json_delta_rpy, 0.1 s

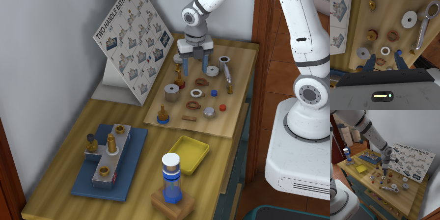R 460 -134 107, 1 0 -100, -87 -49 0, 54. Camera 106 1329 1230, 23 -72 -65, -96 -28 -3

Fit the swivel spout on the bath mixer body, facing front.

{"arm": {"position": {"x": -10.1, "y": -24.2, "z": -3.4}, "rotation": {"roll": -0.2, "pitch": -0.2, "yaw": -4.4}}}
